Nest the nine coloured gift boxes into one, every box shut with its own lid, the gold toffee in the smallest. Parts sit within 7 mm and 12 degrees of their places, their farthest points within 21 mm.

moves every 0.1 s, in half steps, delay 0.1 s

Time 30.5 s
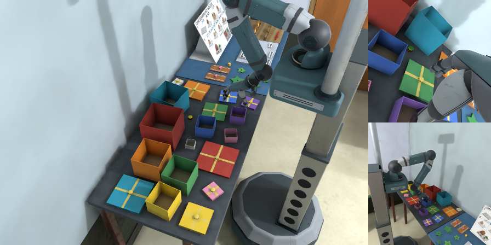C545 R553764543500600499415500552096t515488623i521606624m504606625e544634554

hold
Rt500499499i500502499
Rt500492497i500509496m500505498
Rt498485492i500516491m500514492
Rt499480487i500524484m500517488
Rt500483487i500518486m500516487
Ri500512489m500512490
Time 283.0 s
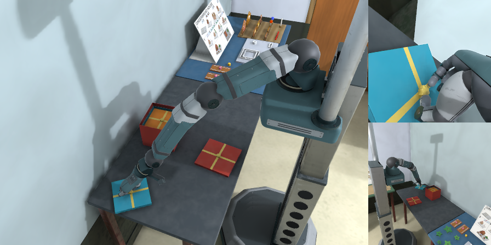C545 R428800440477594524419496441008t517527607i518559608m506543574e516682460

Rt500501499i500498499
Rt500502499i500496498m500500498
Rt500503498i500496497m500500497
Rm500500497
Rt500504499i501495498m500500497
Rt500503499m500500497
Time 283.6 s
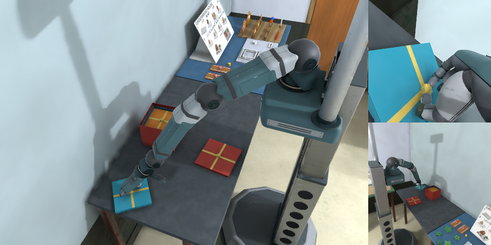C545 R428800440477594524419496441006t517530606i518559608m506543571e516683460

hold
R501500501m500500497
R503488506
R504470513500502500500m500500497
R510450529500506500500
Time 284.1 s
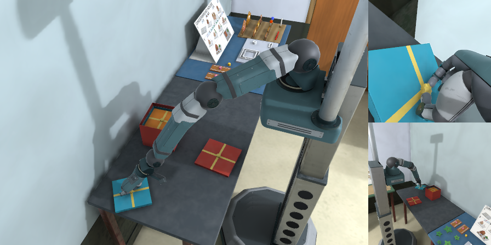C545 R428799441477594525419496441006t518530607i518559609m506543567e515681460

R518440546500508500500m500500497
R524432562500510500500
R528428575500512500500
R530426581499514499500m500501499
R529426582500514497500
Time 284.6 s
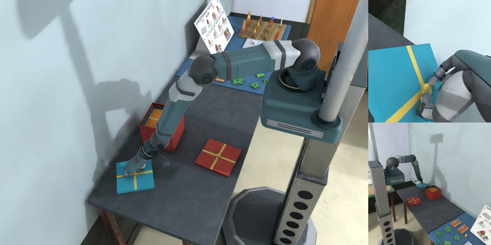C545 R434782455479594526415495448006t518530607i518559609m506543564e511658465

R529426582500514497500
R530428583500514500500
R532430585500516500500
R533436589499516499500
R534454596500518497500
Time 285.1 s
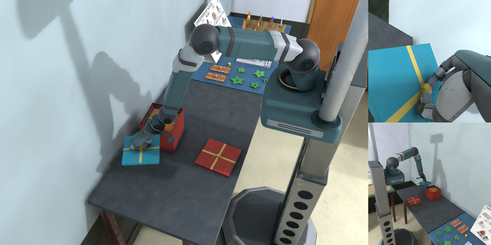C545 R442763476482594528408495460006t518531607i518559609m506544563e512635476

R538474604500520500500
R541488607500522500500
R542496608500522500500
R540500609500522500500
R541500607500522500500
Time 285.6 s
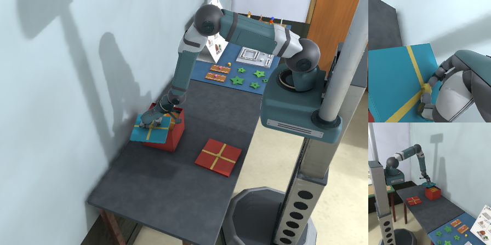C545 R452758502488595530403495478006t518531607i518559609m506544563e516626490

R538502598499520499500
R533506586499518499500
R525510566500514500500
R518510546500510500500
R509506524
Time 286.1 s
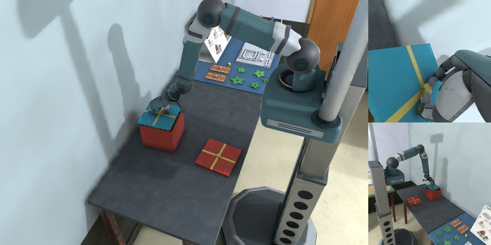C545 R461760523493595531400495494006t518531607i518559609m506544563e519626503

R504502510
hold
hold
R503504500503498503500
R504510502505496506500
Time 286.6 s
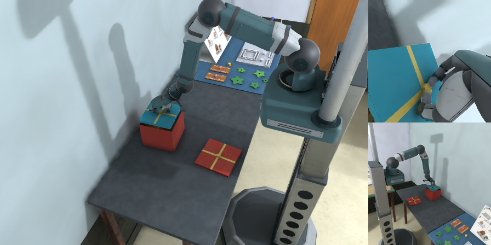C545 R461760525494595531400495495006t518531607i518559609m506544563e519627505

R504518502
R503522500
R500520497
R500514494
R500510494
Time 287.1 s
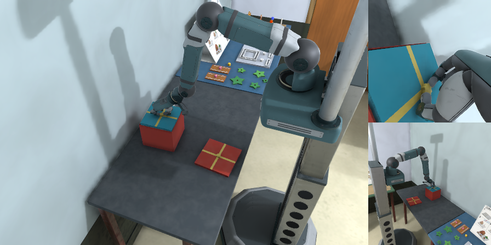C545 R462765525491594533400493494006t518531607i518559609m506544563e518631505

R499508499
R498508504501500501500
R497508508
R498508507
R500510503
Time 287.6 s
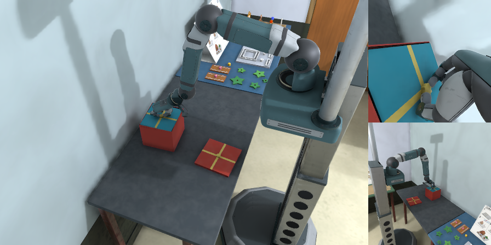C545 R462767525490594534401492493006t518530607i518559609m506544563e517634506

R499514499499500496500
R500518497496500493500
R500514497
hold
R501504499
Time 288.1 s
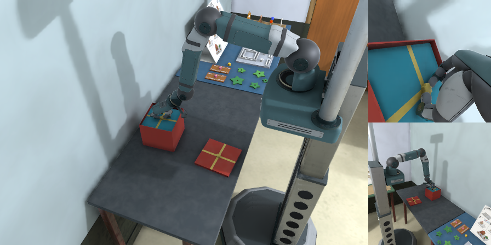C545 R462770525493594533400495494006t518531607i518559608m506544563e516636506

hold
Rt499501499i501495498
R500502500i501498499
R500498500t500499500i500501500
R500490500t500496501i499503500
R501482501t500494501i499505500
Rt500494501i499507499m500499505
R500494500t500499499m500499507
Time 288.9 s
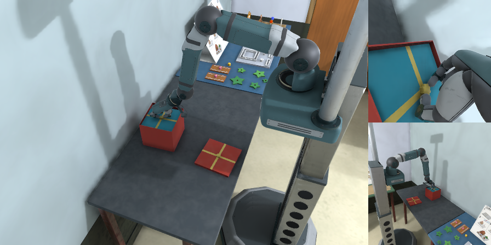C545 R462768525493594532400495494011t517527607i518562608m506544563e517634505

R500498500t500502499i500503500m500499508
Rm500500506
R501498499t499496500i499505500m500500504
R506488497499502499500
R513476494496504501500
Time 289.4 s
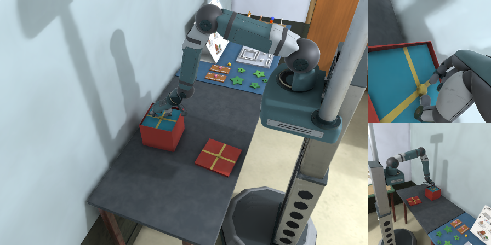C545 R462767525493594532400495494015t517526607i517568608m506543573e517633505

R532472484491510502500
R551478473486516505500m500500501
R568486462480522508500
R581496455477524507500
R587506453476526509500
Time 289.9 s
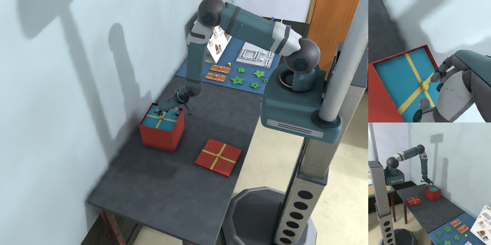C545 R472762519493597523400492505021t516522607i517572608m506543574e519626504

R590516453476526509500
R586530454476526509500
R581542455474524507500
R578550455476522506500
R578554458477522507500
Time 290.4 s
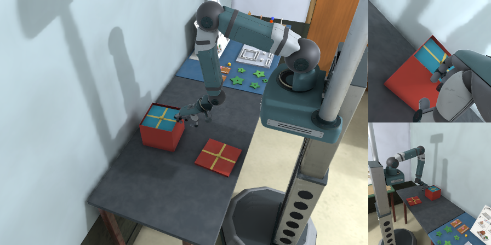C545 R494768506488599503405488530021t516522607i517572608m506543574e517631503

R578554458477522507500
R577554457477520507500
R577556457477520507500
R575554458478518506500
R568548462480516505500
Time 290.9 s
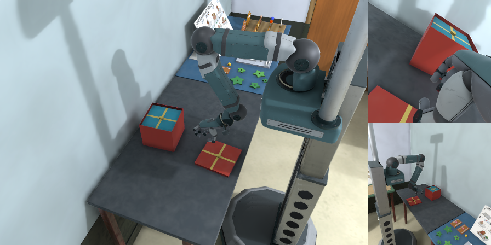C545 R514782495481597485414491550021t516522607i517572608m506543574e513655502

R560542467483514505500
R545532475487510504500
R530522483491506502500
R516510491496504501500
hold
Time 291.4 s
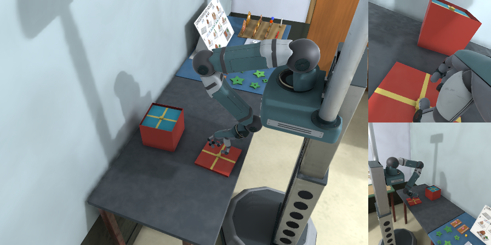C545 R528791487475593474420495560021t516522607i517572608m506543574e513674498

hold
R500500500500500500500
R500504500t501505500i501495500
R499518501
R499534501i501495500
R500542500i500495500
